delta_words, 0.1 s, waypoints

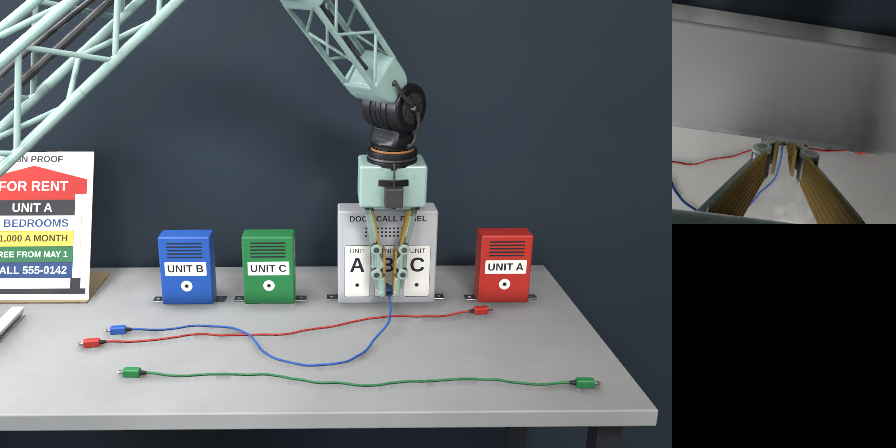R 99 524 1288, 0 100 5, 100 0 1, 13. Base. Camera 584, 0 30 95, 100 0 0

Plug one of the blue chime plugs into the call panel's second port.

R away 7 cw 1 close 12 B500500500
